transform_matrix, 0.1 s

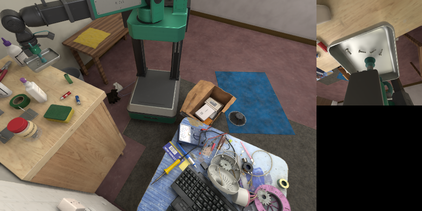R 474 -460 921, 0 0 -100, -59 -80 0, 0. Camera 970 189 1426, -54 -9 -84, -16 99 0
matrix: 0.804 -0.595 0.002 0.474 -0.595 -0.804 -0.005 -0.460 0.004 0.003 -1.000 0.921; gripper: 0.000

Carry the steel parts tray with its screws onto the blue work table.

matrix: 0.804 -0.594 0.001 0.478 -0.594 -0.804 -0.006 -0.429 0.004 0.004 -1.000 0.922
